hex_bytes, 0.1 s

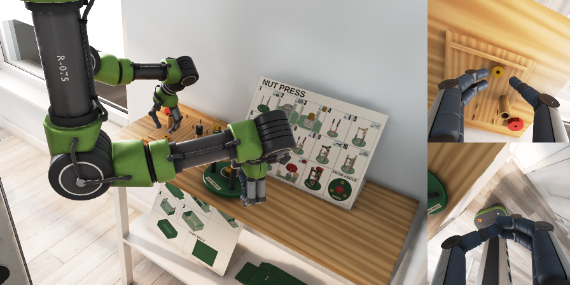R 117 593 677, 0 100 0, 26 0 -97, 0, tips 0 -4 128, 12 4 130, -12 5 130. L -126 703 1165, 0 100 -1, -93 0 36, 35, tips 0 26 145, 12 -25 146, -12 -26 147. Base. Camera 770, 4 55 84, 100 -7 0

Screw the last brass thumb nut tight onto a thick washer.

800800800800800800FFF800800800800800800800800800800800800800800800B91800800800800800800800800800800800800
